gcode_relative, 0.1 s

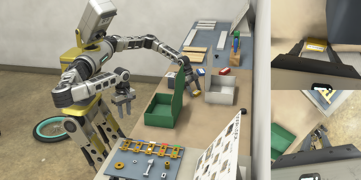R 316 -270 171, 0 0 -100, -57 -82 1, 33. L 568 306 21, 40 -17 -90, 40 92 1, 78. Base. Camera 836 -1520 989, -31 84 -46, 95 31 -6

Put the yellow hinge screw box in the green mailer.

T2 G91 G1 X0.0 Y0.0 Z0.0 A0.0 B0.0 C0.0 S75.0
